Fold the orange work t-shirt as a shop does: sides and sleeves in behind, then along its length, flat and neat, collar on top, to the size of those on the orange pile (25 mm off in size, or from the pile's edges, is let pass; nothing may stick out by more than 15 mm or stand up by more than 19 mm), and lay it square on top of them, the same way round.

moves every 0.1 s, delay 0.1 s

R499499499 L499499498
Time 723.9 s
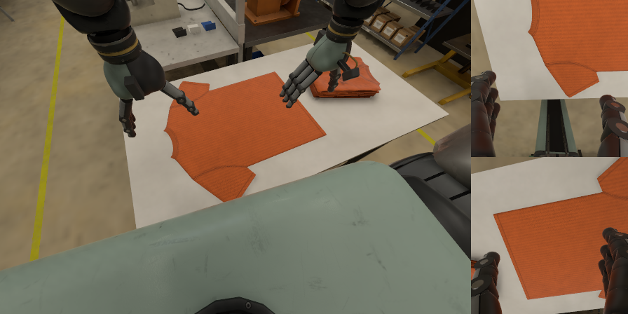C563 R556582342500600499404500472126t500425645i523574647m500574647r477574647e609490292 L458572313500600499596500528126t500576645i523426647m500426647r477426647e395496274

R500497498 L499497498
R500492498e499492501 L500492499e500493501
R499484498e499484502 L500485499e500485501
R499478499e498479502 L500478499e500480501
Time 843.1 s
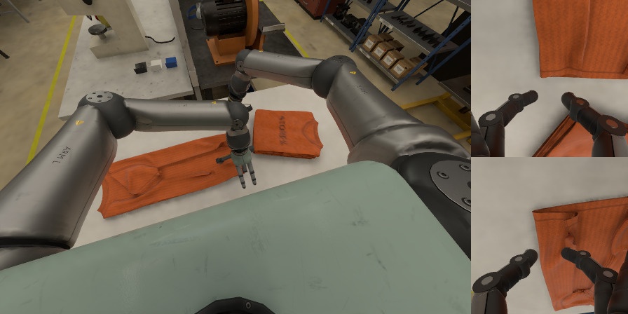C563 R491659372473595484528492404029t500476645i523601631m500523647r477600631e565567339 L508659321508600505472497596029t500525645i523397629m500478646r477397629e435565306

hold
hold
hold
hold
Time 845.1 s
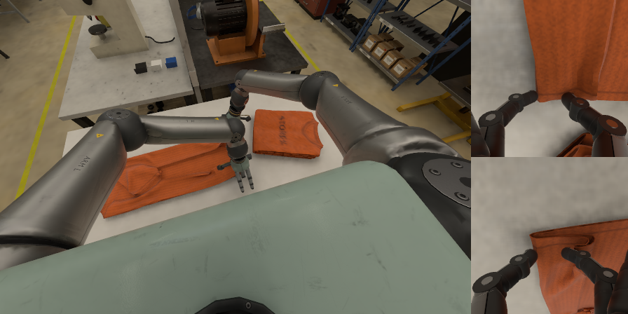C564 R491677371472595484528492404029t500476645i523601631m500523647r477600631e559576336 L507677320507600505472498596029t500525645i523397629m500478646r477397629e436574303

R500507499 L499508499
R500504498
hold
hold
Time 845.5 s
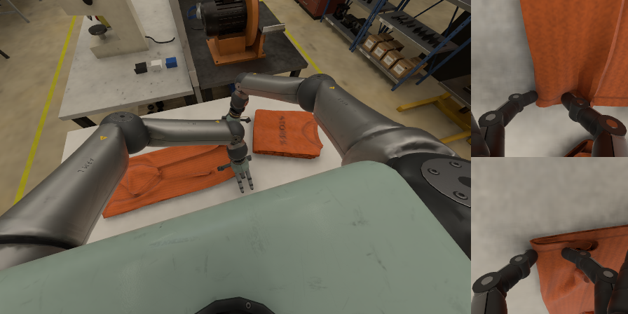C563 R491680372472595485528493404029t500476645i523601631m500523647r477600631e558577336 L507680321508600505472497596029t500524645i523397629m500478646r477397629e437576303

hold
R500501497t500503500i500502498m500496500r500503498 L499500500t500497500m500503500
R500501496t500505500m500495500 L499500501t500495500m500505500
R501501495m500495500 L499500501
R501501494t500505500m500495500 L499500501t500496500m500505500
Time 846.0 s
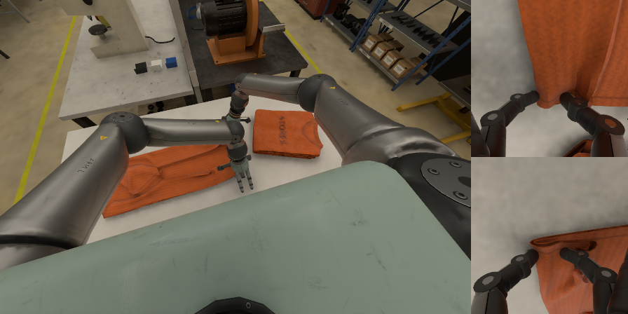C563 R491680371472595485528493404024t500478645i523600631m500520647r477602630e558577335 L506680321507600505472497596023t500521645i523397629m500480646r477397629e437576303

R501501494t500505500m500495500 L499500502t500496500m500505500
R501501495m500495500 L498500502t500496500m500505500
R501501495t500505500m500495500 L498500502t500496500m500505500
R501501495t500505500m500495500 Lt500496500m500505500
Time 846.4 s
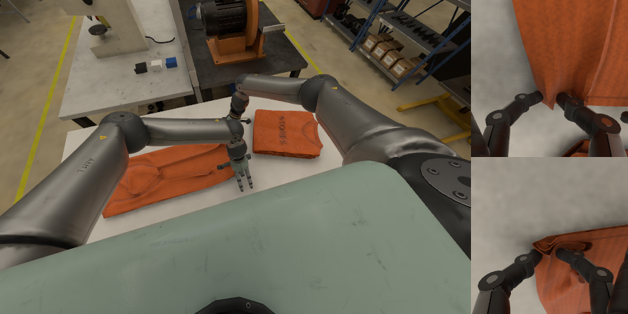C563 R491680370472595485528493404014t500483645i523600631m500514647r477603629e560578335 L506680323508600505472497596013t500517644i523397629m500486647r477397629e437576303

R501501495t500505500m500495500 L499500501t500496501m500505500
R501501495t500505500m500495500 L499500501m500506500
Rt500505500m500495500 L499500501t500496500m500506499
Rt500505500m500495500 Lt500495500m500507499
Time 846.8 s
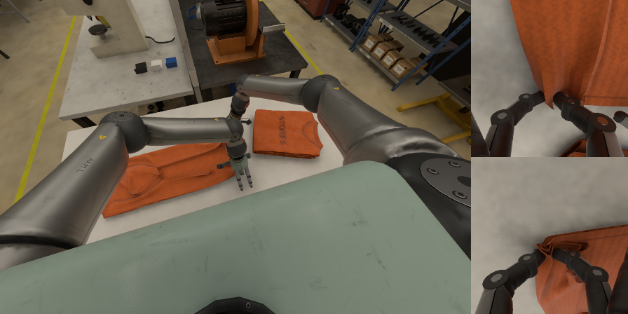C563 R491680369472595485528493404005t500487645i523600631m500510647r477603629e561578335 L506680324507600505472497596005t500513645i523397629m500490647r477397629e437576303

Rt500506500m500494500 Lt500495500m500507499
Rt500506499m500499499 Lt500497500m500507499
Rt500503499m500496499 Lt500496499i500501501m500507497
Rt500509496i500501499m500487494r500498502 Lt500490496i500504504m500516492r500504503
Rt500514493i500498502m500479490r500494505 Lt500485493i500506505m500524487r500506505
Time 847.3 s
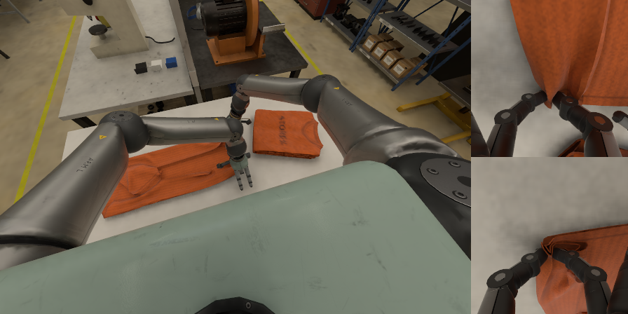C563 R492680369472595485528493404003t500489646i523600631m500510647r477603629e561578335 L506680324507600505472497596003t500512646i523397629m500491648r477398629e437576303

Rt500517492i500495504m500475487 Lt500483492i500506505m500526486r500506505
Ri500493505r500494505 Li500506505r500506505
Ri500493505r500494505 Li500506505r500506505
Ri500493505r500493505 Li500506505r500507505
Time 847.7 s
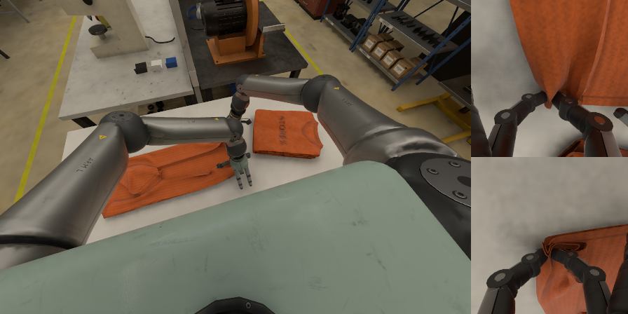C563 R491680369472595485528493404001t500489645i523593637m500508647r477596635e561578335 L506680324507600505472497596001t500511645i523405636m500492647r477405636e437576303

Ri500493504r500493505 Li500506504r500507504
Ri500494504r500493504 Lr500507504
Ri500495503r500493504 Li500503502r500507504
Ri500495503r500494503 Li500504502r500507504
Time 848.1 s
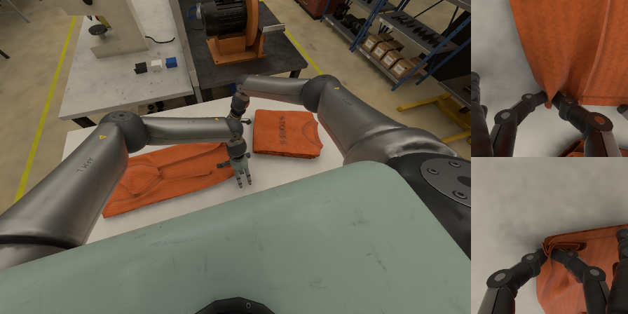C563 R491680369472595485528493404001t500489645i523586642m500508647r477587641e561578335 L506680324507600505472497596001t500511645i523411640m500492647r477414641e437576303

Ri500497501r500494503 Lr500507504
Ri500498501r500494503 Li500503502r500506503
R498496497i500498501r500495502 L498496497i500504502
R496489497502500500500i500497501r500496502 L495489496498500499500r500503501
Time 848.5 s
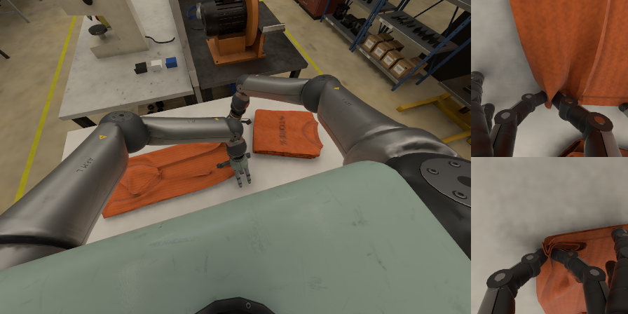C564 R491679368472595484528492404001t500489645i523582643m500508647r477580644e561577335 L505679323507600505472497596001t500511645i523415642m500492647r477421645e436575303

R492483497t500516492i500498501m500477488 L492484496i500502501
R490481496501500501500t500511495i500498501m500483493r500498501 L491482495499500498500i500502501
R488480496501500501500t500508496i500497501m500488495 L489480495500500498500i500502501
R487480495501500501500i500498501 L487480494500500498500
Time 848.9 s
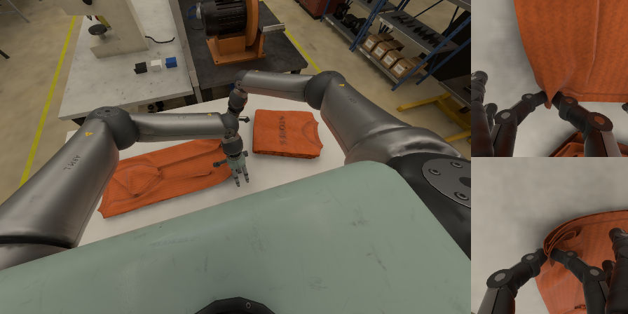C564 R488673368471595487528495404001t500489646i523580645m500508647r477578645e563575336 L502673322510599503472500596001t500511645i523418644m500492647r477423645e432573303

R485480494 L485481493501500498500
R484480494500500501500 L484481494501500498500i500501500
R482479494500500502500i500499500 L482480493500500498500
R481480493501500502500 L480480492500500497500i500501500
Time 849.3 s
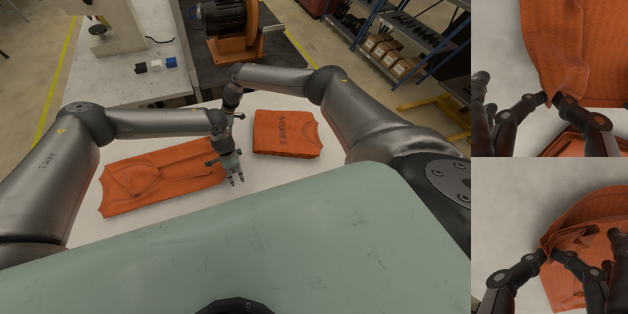C564 R481664366469594487528496404001t500489645i523578645m500508647r477577645e562572337 L495664319513599504472500596001t500511645i523420644m500492647r477423645e419567302

R480480492 L479480492501500497500i500502501e471486493
R478479492500500501500 L477480492501500498500
R477479491500500502500 L477480491501500498500
R476478490501500502500 L476479491500500497500
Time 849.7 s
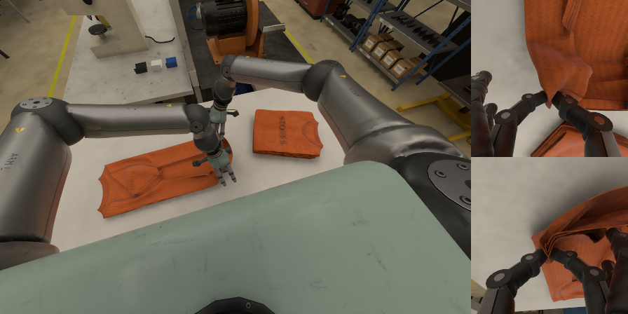C564 R473656363468594488528497404001t500489645i523577645m500508647r477577645e559570338 L487656317516599505472499596001t500511645i523422645m500492647r477423645e409563300

R477479491 L476479491500500497500
R476478491501500502500 L476478491501500497500
R477478491 L476478491501500498500
R477478491500500501500 L477478491500500498500
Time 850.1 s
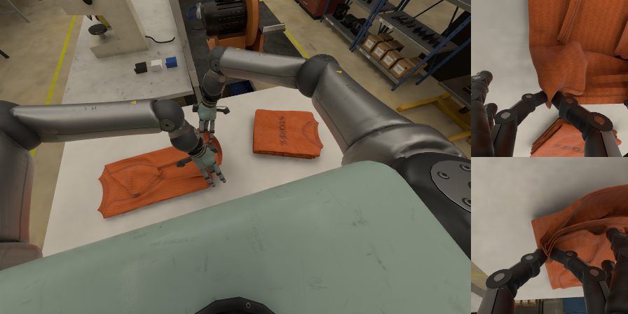C564 R461646359465593489528500404001t500489645i523577645m500508647r477577645e553566339 L476646313521598507472499596001t500511645i523422645m500492647r477423645e393556291

R477476492500500501500 L477477492500500497500
R478476492500500501500 L477478492
R479476492 L478477492501500498500
R480475492e481481500 L480476491
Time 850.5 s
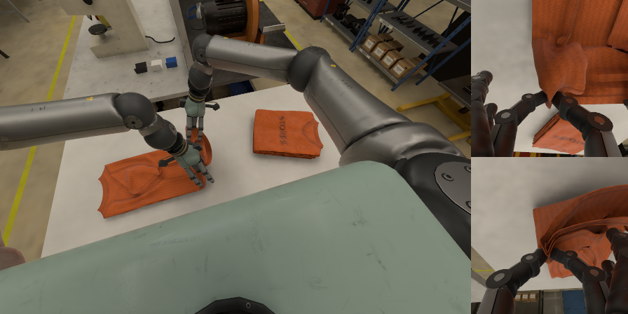C563 R452637357464593489528500404001t500489645i523577645m500508647r477577645e548563339 L467637310524597507472500596001t500511645i523422645m500492647r477423645e384552284

R480475492e480475500 L480475492500500498500
R481476492 L481476492500500498500
R480476492 L480477492
R481477493e480479496 L481478492500501499500
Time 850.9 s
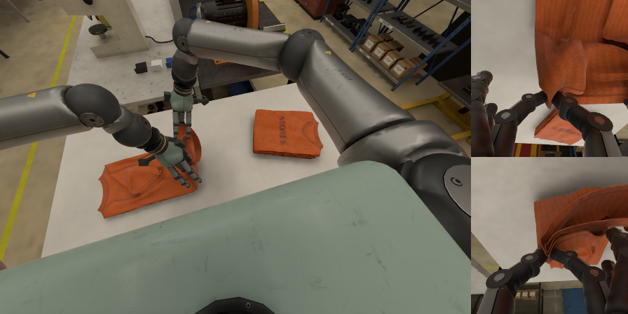C563 R443627354464593489528500404001t500489645i523577645m500508647r477577645e540554339 L458627307527596508471500596001t500511645i523422645m500492647r477423645e374547274

R482477493e480478496 L481478493
R483479493e481483496 L482479493501500498500
R482480493 L482480493e486490473
R482482493 L482482492500500499500e488491475
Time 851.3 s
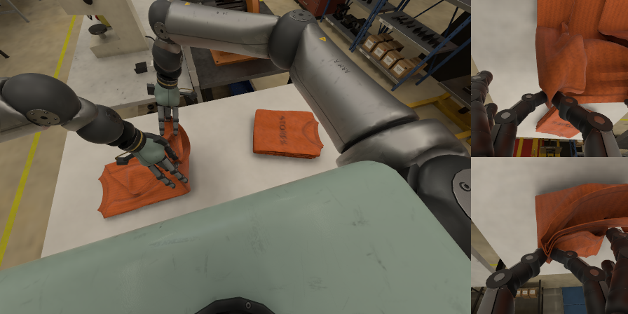C563 R435618352464593489528500404001t500489645i523577645m500508647r477577645e532546338 L449617304530595509472500596001t500511645i523422645m500492647r477423645e367542262

R482483493 L483484493500500499500e489494476
R483485493 L483485494500500499500e491496477
R484486493 L483487494500500499500
R485488493 L484489494
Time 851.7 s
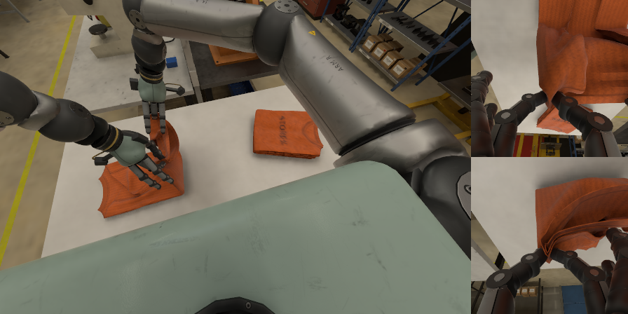C563 R426611349465593489528500404001t500489645i523577645m500508647r477577645e522540334 L440610302532594510472500596001t500511645i523422645m500492647r477423645e361539248

R485489493 L485490493500500499500
R486490494e481490489 L486491494
R491494495e488490492 L491494496
L497497498
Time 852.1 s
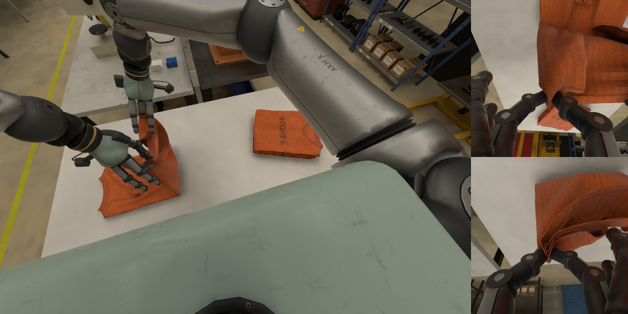C563 R419607347465593489528500404001t500489645i523577645m500508647r477577645e516536330 L434607300533594510472500596001t500511645i523422645m500492647r477423645e360539241

R502499499
L503499500
hold
hold
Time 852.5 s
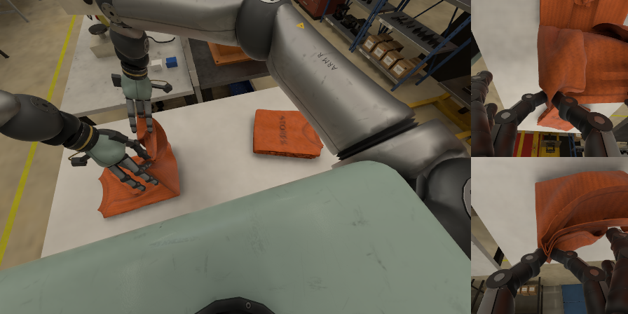C563 R419607347464593489528500404001t500489645i523577645m500508647r477577645e515535330 L434607300533594509472500596001t500511645i523422645m500492647r477423645e359538241

hold
R503499498 L503499499
hold
R503499500
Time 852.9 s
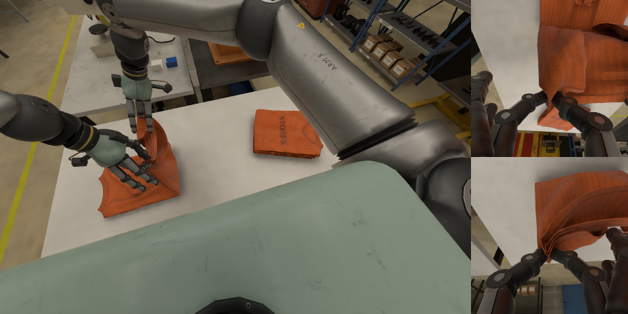C563 R420607347464593489528500404001t500489645i523577645m500508647r477577645e516536330 L434607300533594510472500596001t500511645i523422645m500492647r477423645e360538241

L502499499
hold
hold
hold
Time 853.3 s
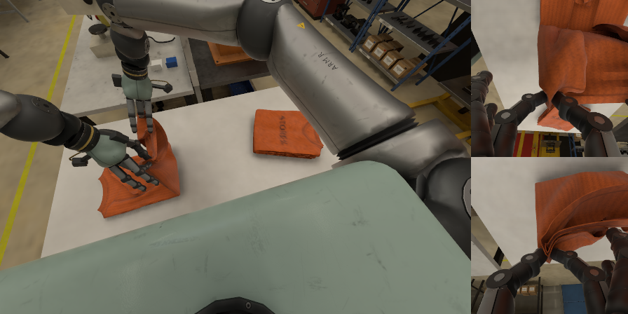C563 R420607347464593489528500404001t500489645i523577645m500508647r477577645e516536330 L434607300533594510472500596001t500511645i523422645m500492647r477423645e359538241

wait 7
R503499499 L502499499
R504499499 L504499500 B500501501
R506499500 L505499500 B501502502
R507499501 L506499500500501500500 B501503502
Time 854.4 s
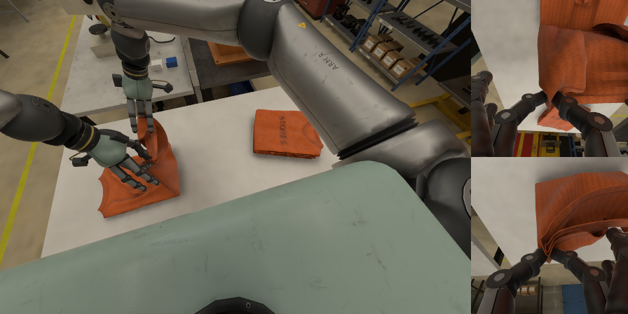C563 R420607347464593489528500404001t500489645i523577645m500508647r477577645e516536331 L435607300533594509472500596001t500511645i523422645m500492647r477423645e359538242

R508499501500501500500 L506499501 B501504503
R510499501 L508499501 B502505504
R511499501500501500500 L510499501 B502505505
R512499502 L511499501500501500500 B502506505
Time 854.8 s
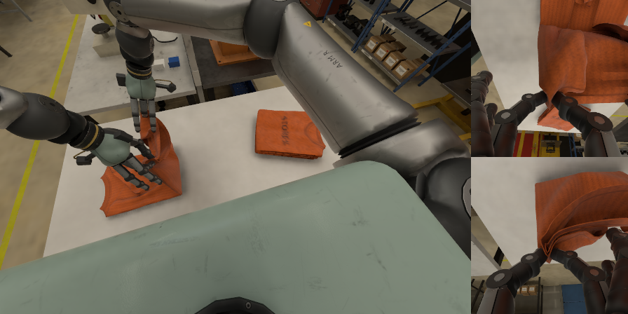C563 R423606348464593490527500404001t500489645i523577645m500508647r477577645e520536333 L437606300533594509473500596001t500511645i523422645m500492647r477423645e360538245

R515499502500501500500 L512499502500502500500 B502507506
R516499502500502500500 L513499502 B503508507
R517499502 L514499502501501500500 B503509508
R518499503500501500500 L515499502500502500500 B503509508
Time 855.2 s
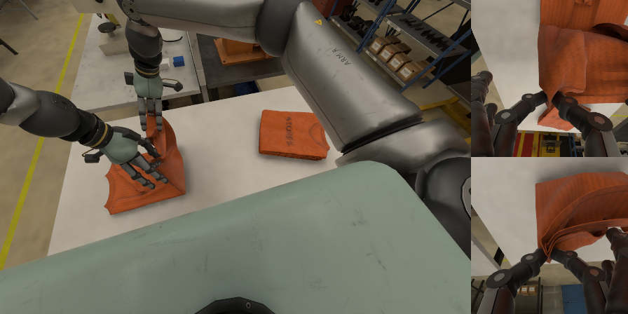C563 R428607349464593491525500403001t500489645i523577645m500508647r477577645e525536335 L442607301533594508474500597001t500511645i523422645m500492647r477423645e361538249

R519499503500502500500 L516499502500502500500e508494517 B503510508
R521499503 L519499502500502500500 B503511509
R523499503500502500500 L520499502 B504512510
R523499503500502500500 L519500502500502500500 B504512511
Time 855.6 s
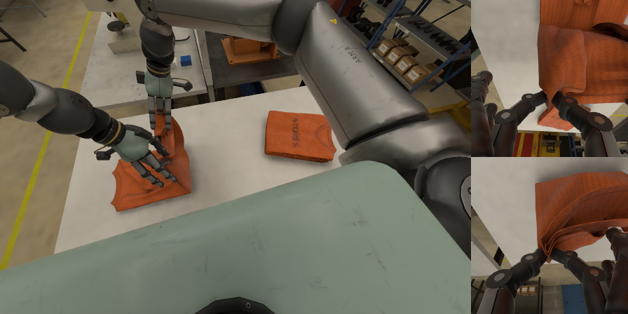C563 R436607351464593491523500403001t500489645i523577645m500508647r477577645e533537337 L448607303533594508477500597001t500511645i523422645m500492647r477423645e364536255

R523499503500502500500 L519499502500502500500 B504512511
R525499503500502500500 L521499502500502500500 B504513511
R526499503500502500500 L523499502500502500500 B504514512
R528499504500502500500 L524499503501503500500 B505514512
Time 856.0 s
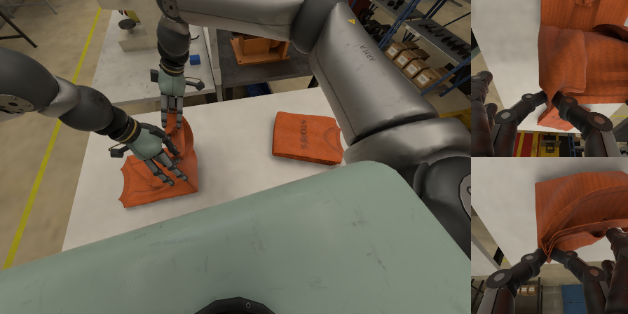C563 R446607352464593493520500402001t500489645i523577645m500508647r477577645e543538340 L456607304533594507480500598001t500511645i523422645m500492647r477423645e369536264

R527499503500503500500 L523499502501503500500 B505514512
R528499503500503500500 L524499502500502500500 B505515513
R530499503500502500500 L525499502500502500500 B505516514
R529499502500502500500 L524499501500503499500 B505515513
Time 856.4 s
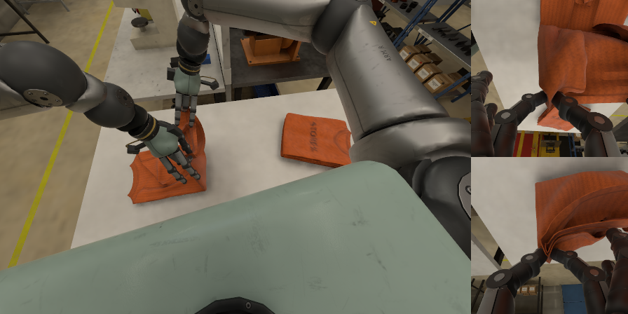C564 R457607354463593494516500401001t500489645i523577645m500508647r477577645e555540341 L466607305533594506484500599001t500511645i523422645m500492647r477423645e375535273

R530499501500503500500 L525499501500503499500 B505516514
R530499501500503500500 L526499501500503500500e520495520 B505517514
R529499502500502500500 L525499500 B505516514
R530499502500502500500 L525499500500502500500 B505516514
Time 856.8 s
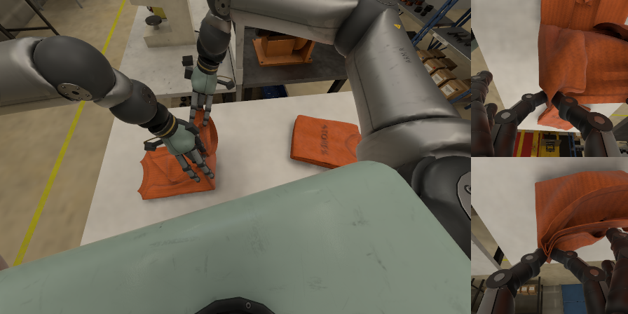C563 R470607355463593496512500401001t500489645i523577645m500508647r477577645e567541340 L477607306534594504488500599001t500511645i523422645m500492647r477423645e382534282

R531499501500503500500 L526499501500503500500 B505516515
R531500500500503500500 L526499500500503500500 B506517514
R530500500500503500500e528500493 L526499499500503500500 B506517514
R529499500 L524499500501503499500 B505517514
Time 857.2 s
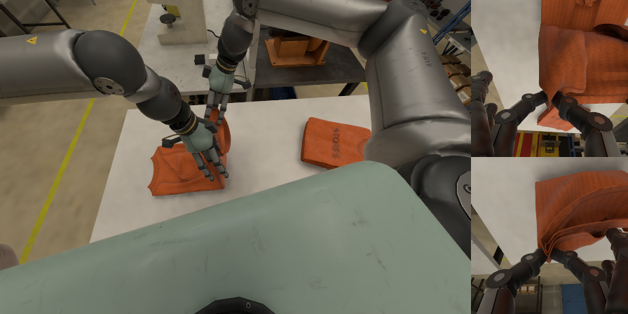C563 R484607356463593498507500400001t500489645i523577645m500508647r477577645e581542337 L489606307534594502492500600001t500511645i523422645m500492647r477423645e393532292

R529499500500502500500 L524500499501503499500 B505516514
R530499499500503500500 L525499498 B505516514
R529499499499503499500 L525499498500502500500 B505516514
R528499499499502499500 L524499498500503500500 B505516514
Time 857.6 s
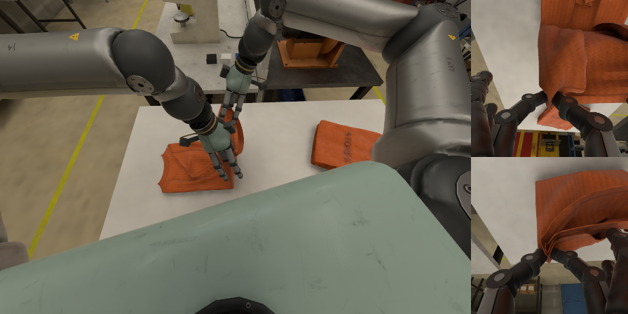C563 R496607356462593499504500400001t500489645i523577645m500508647r477577645e592542333 L499607307535594502496500600001t500511645i523422645m500492647r477423645e402532296

R527499498500502500500 L523499498500503500500 B505516514
R526499498500503500500 L521499498500502500500 B505515513
R526499497500503500500 L522499497500502500500 B505515513
R525499497500502500500 L521499497500502500500 B505514512
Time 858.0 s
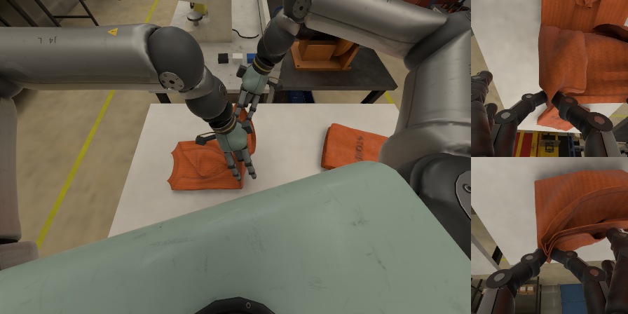C564 R508607356463593500500500400001t500489645i523577645m500508647r477577645e602543328 L509607307534594500500500600001t500511645i523422645m500492647r477423645e412532301

R525499497500502500500 L521500497500503499500 B504514512
R523499498500502500500 L519499497 B504513511
R522499497500502500500 L518499497501502500500 B504513511
R521499496500502499500 L518499497501502500500 B504512511
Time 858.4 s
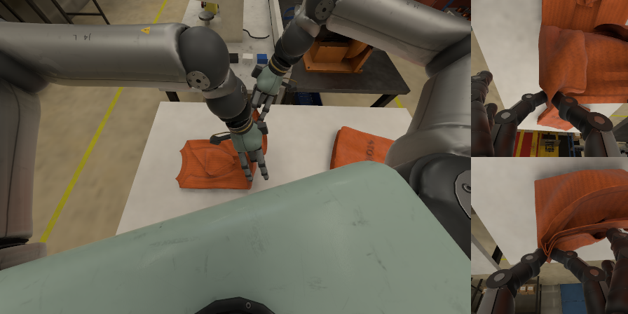C564 R519607356462593501497500400001t500489645i523577645m500508647r477577645e611544322 L518607306535594499503500600001t500511645i523422645m500492647r477423645e420532304

R520499497500502499500 L516500497500502500500 B504511510
R519499497500502500500 L516499497500502500500e515497503 B504511509
R518499497 L515499497e515496502 B503510509
R516499497501501500500 L513499496500501500500 B503509508
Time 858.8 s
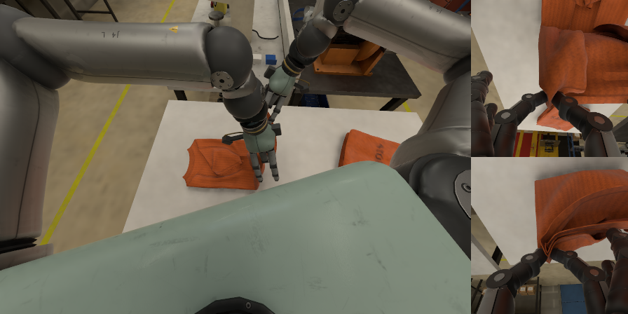C563 R528607355463593502494500400001t500489645i523577645m500508647r477577645e617544316 L526607305534594498506500600001t500511645i523422645m500492647r477423645e428531306

R515499496501502500500 L512499496500502500500 B503509508
R514499497 L512499497 B503508507
R512499497 L510499498 B502507506
R511499497500501500500 L509499497500501499500 B502507505
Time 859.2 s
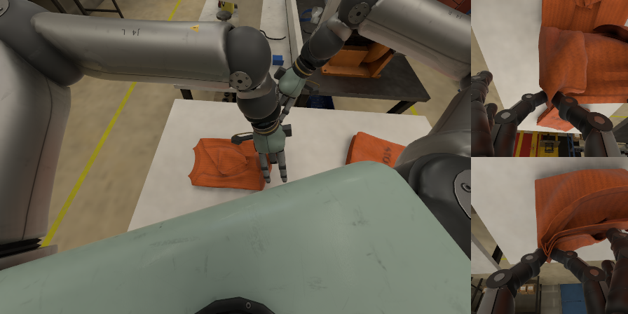C563 R535607354463593503492500400001t500489645i523577645m500508647r477577645e622545311 L531607305534594497508500600001t500511645i523422645m500492647r477423645e434530306

R509499497 L508499497 B502506505
R507498497500501500500 L506499497500501500500 B501505504
R506499498 L504499498 B501504504
R505499498 L504499498 B501503503
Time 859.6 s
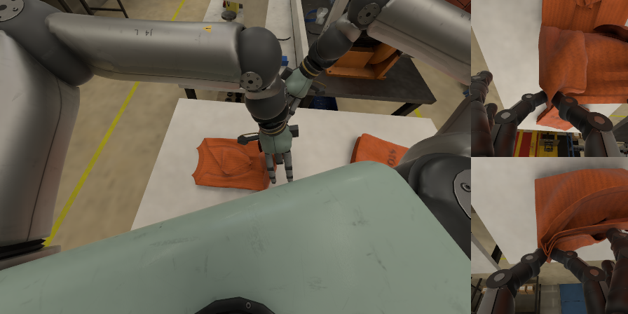C563 R539607353463593504490500400001t500489645i523577645m500508647r477577645e625545307 L535607304534594496510500600001t500511645i523422645m500492647r477423645e438531306

R503499498 L503499498 B501502502
R502499499
hold
hold
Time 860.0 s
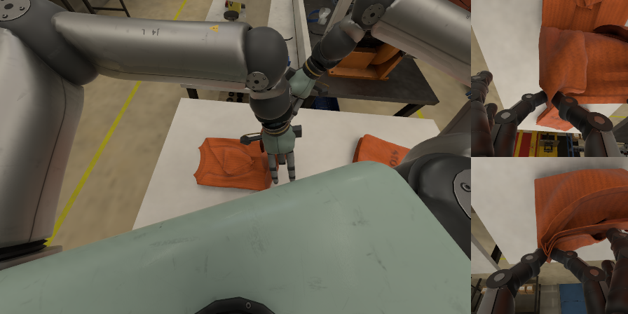C563 R541607353462593504490500401001t500489645i523577645m500508647r477577645e625545306 L537607304534594496510500600001t500511645i523422645m500492647r477423645e439530307

hold
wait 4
R498500498 L498500499
R494503499500500499500 L494503499500500499500
R489507500 L489507499
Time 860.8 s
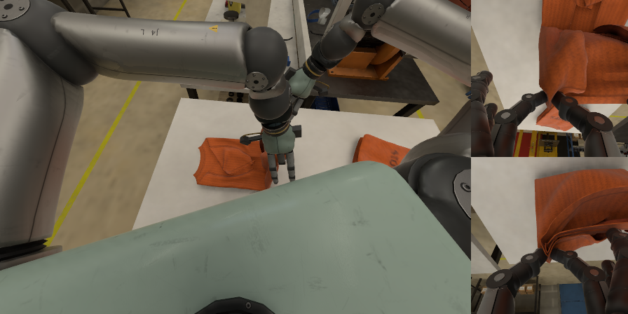C563 R540607353463593504490500401001t500489645i523577645m500508647r477577645e624545307 L536607304534594496510500600001t500511645i523422645m500492647r477423645e438531307

R485509500500501498500 L484509500500501498500
R484511500500501498500 L483510500500501498500
R483512499500500498500 L483511500500500498500
R483512500500501498500e486501514 L483512500500500498500
